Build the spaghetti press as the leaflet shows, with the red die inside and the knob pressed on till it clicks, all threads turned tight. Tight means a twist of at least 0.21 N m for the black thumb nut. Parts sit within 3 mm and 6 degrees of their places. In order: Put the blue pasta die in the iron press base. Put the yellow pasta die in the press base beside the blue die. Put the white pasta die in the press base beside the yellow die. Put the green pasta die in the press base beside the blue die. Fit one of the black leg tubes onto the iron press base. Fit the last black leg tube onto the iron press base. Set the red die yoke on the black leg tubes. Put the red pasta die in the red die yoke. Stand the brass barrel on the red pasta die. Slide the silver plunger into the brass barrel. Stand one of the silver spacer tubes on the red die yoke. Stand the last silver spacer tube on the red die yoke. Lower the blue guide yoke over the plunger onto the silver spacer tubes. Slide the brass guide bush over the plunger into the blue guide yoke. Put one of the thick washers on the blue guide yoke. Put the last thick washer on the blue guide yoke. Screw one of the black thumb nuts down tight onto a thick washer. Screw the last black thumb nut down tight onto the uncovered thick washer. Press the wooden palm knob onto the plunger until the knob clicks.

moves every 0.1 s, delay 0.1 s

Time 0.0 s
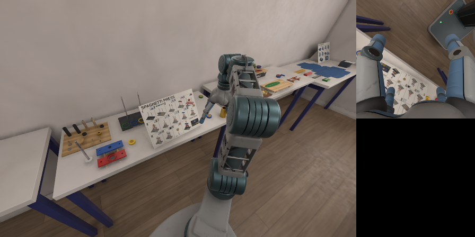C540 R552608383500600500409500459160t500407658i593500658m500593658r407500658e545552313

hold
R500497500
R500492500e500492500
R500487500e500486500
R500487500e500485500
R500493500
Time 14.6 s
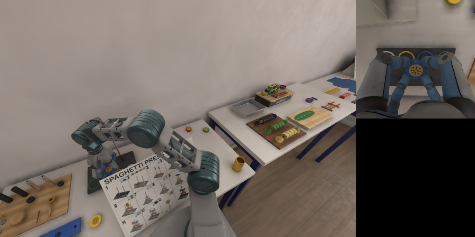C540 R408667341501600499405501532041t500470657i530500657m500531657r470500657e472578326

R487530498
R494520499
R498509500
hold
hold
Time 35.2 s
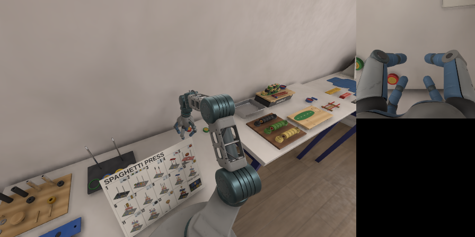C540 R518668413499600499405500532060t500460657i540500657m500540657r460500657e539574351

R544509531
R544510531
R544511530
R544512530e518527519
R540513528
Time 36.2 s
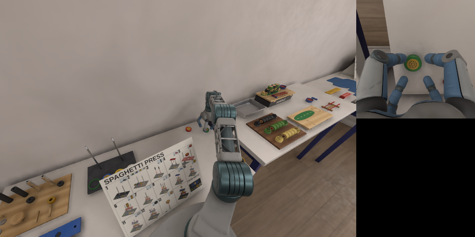C540 R557680439499600499405500532060t500460657i540500657m500540657r460500657e552596370

R499500500
hold
hold
R500506499
R501512498t500505500i495500500m500495500r505500500
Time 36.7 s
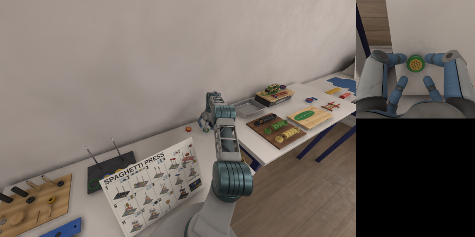C540 R557680439500600500405500532060t500460657i540500657m500540657r460500657e552596370

R501514499
R500511500t500505500i495500500m500495500
R499506500t500505500i495500500m500495500r505500500
R500502500t500505500i495500500m500495500
Rt500505500i495500500m500495500r504500500
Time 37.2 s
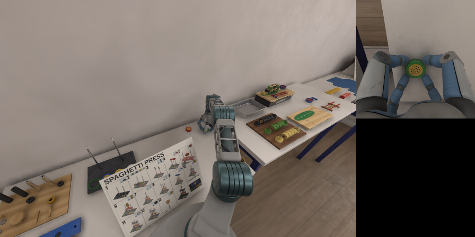C540 R557686439500600500405500532046t500468657i533500657m500533657r466500657e553598370

Rt500499500i495500500m500499500r505500500
Rt500501499i498500499m500498499r501500499
Rt500506498i491500497m500490497r508500497
Rt500512496i484500493m500483493r515500494
R497496498t500514495i480500491m500479491r520500492
R492488495
R483481490
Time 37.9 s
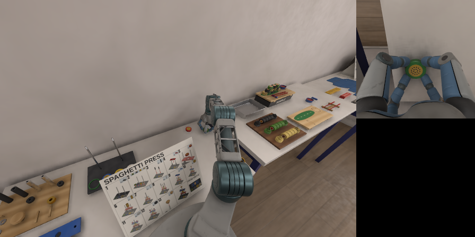C540 R556684438500600500405500532041t500470657i530500657m500531657r469500657e552596369

R475477484
R466476480e489474481
R462475477
R459474475
R458474475
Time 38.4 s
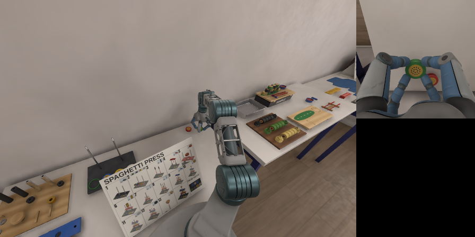C540 R538671427500600501405500532041t500470657i530500657m500531657r469500657e546582359

R457475474
R457476474
R457477474
R457479473
R457481472
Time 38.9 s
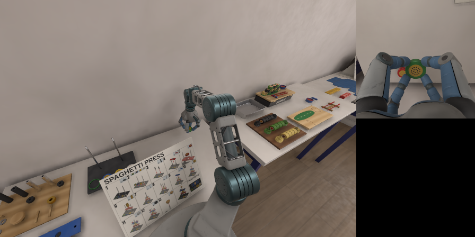C540 R516659414500600501405500532041t500470657i530500657m500531657r469500657e537570348

R456483471
R456485470e486491483
R456487470
R457490469
R456492468
